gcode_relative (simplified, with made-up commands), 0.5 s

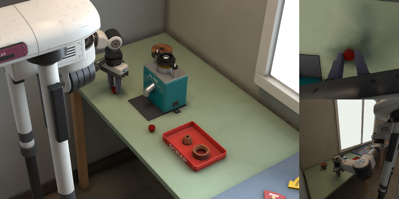R 548 306 28, 0 0 -100, -30 95 0, 25. Base. Camera -245 -1120 1212, 44 66 -61, 83 -55 2

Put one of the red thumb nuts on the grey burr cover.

G91 G1 X15.4 Y-9.8 Z84.3 A0.0 B-0.1 C25.6 S0.0
